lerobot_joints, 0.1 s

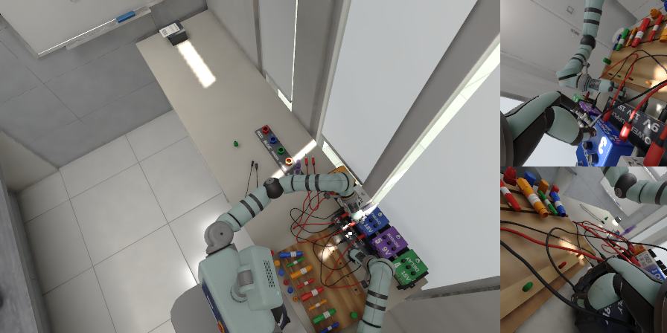R joints 71 42 -39 82 124 -98 -21, 566 -94 30, 0 0 -100, -11 99 0, 6, tips 13 29 104, 18 47 105, 3 49 105. L joints 90 36 -36 67 125 -91 -36, 642 21 177, 27 -22 -94, 21 96 -16, 6, tips 13 -28 105, 18 -45 105, 3 -48 105. Torso joints 142. Base. Camera 170 -136 1509, 14 41 -90, 87 -49 -8
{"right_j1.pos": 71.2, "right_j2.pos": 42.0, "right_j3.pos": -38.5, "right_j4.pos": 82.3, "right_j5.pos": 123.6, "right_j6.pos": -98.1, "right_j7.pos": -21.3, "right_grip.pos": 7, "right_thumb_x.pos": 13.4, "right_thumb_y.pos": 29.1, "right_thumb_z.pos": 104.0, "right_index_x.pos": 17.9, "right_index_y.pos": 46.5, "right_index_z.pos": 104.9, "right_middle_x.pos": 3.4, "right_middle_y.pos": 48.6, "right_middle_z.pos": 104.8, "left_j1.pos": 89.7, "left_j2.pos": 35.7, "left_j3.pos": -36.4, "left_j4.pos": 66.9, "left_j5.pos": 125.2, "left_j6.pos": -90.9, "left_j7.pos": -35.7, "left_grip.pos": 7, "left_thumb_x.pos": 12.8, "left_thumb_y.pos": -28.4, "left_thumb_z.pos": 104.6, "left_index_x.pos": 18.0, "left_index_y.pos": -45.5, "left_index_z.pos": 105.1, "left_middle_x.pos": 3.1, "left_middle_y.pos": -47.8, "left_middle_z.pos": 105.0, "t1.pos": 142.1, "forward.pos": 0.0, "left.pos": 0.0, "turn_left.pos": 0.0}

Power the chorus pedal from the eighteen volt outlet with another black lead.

{"right_j1.pos": 71.6, "right_j2.pos": 41.5, "right_j3.pos": -38.6, "right_j4.pos": 80.9, "right_j5.pos": 123.6, "right_j6.pos": -98.3, "right_j7.pos": -22.0, "right_grip.pos": 0, "right_thumb_x.pos": 14.5, "right_thumb_y.pos": 47.0, "right_thumb_z.pos": 97.0, "right_index_x.pos": 17.2, "right_index_y.pos": 34.6, "right_index_z.pos": 99.8, "right_middle_x.pos": 3.5, "right_middle_y.pos": 42.3, "right_middle_z.pos": 102.3, "left_j1.pos": 89.7, "left_j2.pos": 35.6, "left_j3.pos": -36.4, "left_j4.pos": 66.6, "left_j5.pos": 125.2, "left_j6.pos": -90.9, "left_j7.pos": -35.9, "left_grip.pos": 0, "left_thumb_x.pos": 14.0, "left_thumb_y.pos": -41.8, "left_thumb_z.pos": 100.3, "left_index_x.pos": 17.0, "left_index_y.pos": -37.8, "left_index_z.pos": 102.3, "left_middle_x.pos": 3.5, "left_middle_y.pos": -43.9, "left_middle_z.pos": 103.2, "t1.pos": 142.1, "forward.pos": -0.1, "left.pos": 0.1, "turn_left.pos": 0.0}
